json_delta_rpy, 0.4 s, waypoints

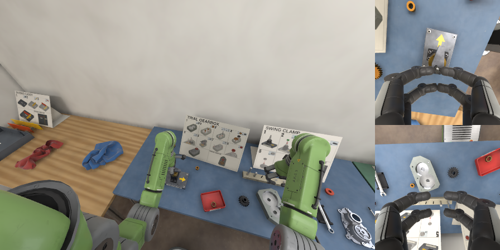R 486 -307 230, 0 0 -100, 0 100 0, 22, tips 18 -19 131, 18 19 130, -18 19 130, -18 -19 131. L 480 213 126, 0 0 -100, -98 -17 0, 9, tips 18 12 131, 18 -14 130, -18 -7 131, -18 6 131. Base. Camera 114 20 835, 72 18 -67, 24 -97 0

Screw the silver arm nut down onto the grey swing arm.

{"right": {"position": {"x": 0.2, "y": 0.2, "z": -0.1}, "thumb": {"thumb_x": 0.0, "thumb_y": -0.4, "thumb_z": 0.2}, "index": {"index_x": 0.0, "index_y": 0.0, "index_z": -0.1}, "middle": {"middle_x": 0.0, "middle_y": 0.0, "middle_z": -0.1}, "ring": {"ring_x": 0.0, "ring_y": -0.3, "ring_z": -0.1}}, "left": {"position": {"x": 11.1, "y": -1.5, "z": -0.1}, "rotation": {"roll": 0.0, "pitch": 0.1, "yaw": -36.7}, "grip": 0.00, "thumb": {"thumb_x": 0.0, "thumb_y": -4.4, "thumb_z": -2.2}, "index": {"index_x": 0.0, "index_y": 6.5, "index_z": -2.8}, "middle": {"middle_x": 0.0, "middle_y": 3.8, "middle_z": -3.8}, "ring": {"ring_x": 0.0, "ring_y": -3.8, "ring_z": -3.8}}, "base": {"forward": 0.1, "left": -0.1, "turn_left": 0.0}}
